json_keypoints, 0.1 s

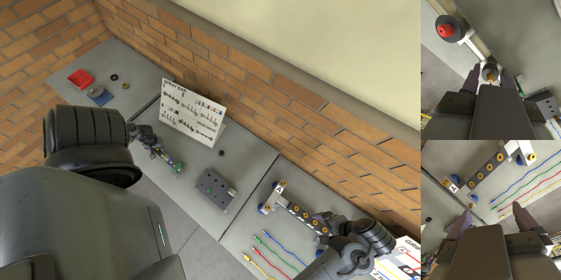R 562 -151 311, 0 0 -100, 0 -100 0, 94. L 41 497 105, 0 0 -100, 95 -32 0, 47. Base. Camera 183 55 1045, 15 37 -91, 92 -38 0
{"right": {"points": [561.7, -151.0, 431.0, 561.8, -94.0, 311.0, 561.8, -208.0, 311.0]}, "left": {"points": [41.0, 497.4, 225.2, 73.2, 486.4, 105.4, 9.7, 508.2, 105.1]}, "base": [0.0, 0.0, 0.000]}

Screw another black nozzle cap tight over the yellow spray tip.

{"right": {"points": [561.8, -151.1, 431.0, 561.8, -94.1, 311.1, 561.8, -208.1, 311.0]}, "left": {"points": [41.5, 497.3, 225.1, 74.6, 501.7, 105.1, 8.1, 493.2, 105.1]}}
